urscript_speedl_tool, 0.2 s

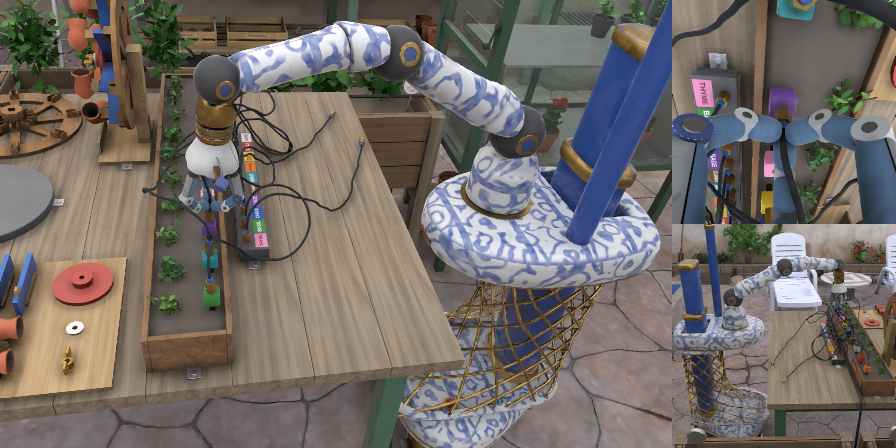R -173 660 835, -10 100 -2, -97 -9 21, 4, tips 0 -11 133, 7 6 132, -8 5 131. Base. Camera 805, 6 63 77, 100 -9 0

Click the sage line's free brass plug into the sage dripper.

speedl(in_tool([-0.002, -0.003, 0.039, 0.00, 0.00, 0.00]), a=5)
rq_move(215)
set_thumb([0.000, 0.015, -0.018])
set_index([-0.015, -0.007, -0.030])
set_middle([0.015, -0.007, -0.030])
set_base([0.000, 0.000, 0.00])
